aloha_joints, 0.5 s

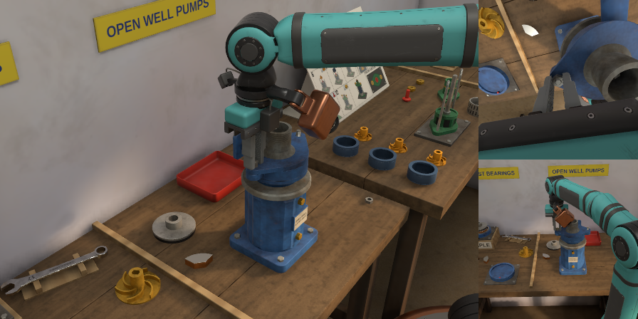R joints -3 -10 106 0 84 -155, 553 23 995, 0 0 -100, -38 -92 0, 16. Camera 348 779 1480, 25 -81 -53, -96 -29 -1
[-0.046, -0.178, 1.854, 0.002, 1.459, -2.700, 0.15]

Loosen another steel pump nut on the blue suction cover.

[-0.048, -0.178, 1.854, 0.002, 1.460, -2.708, 0.28]
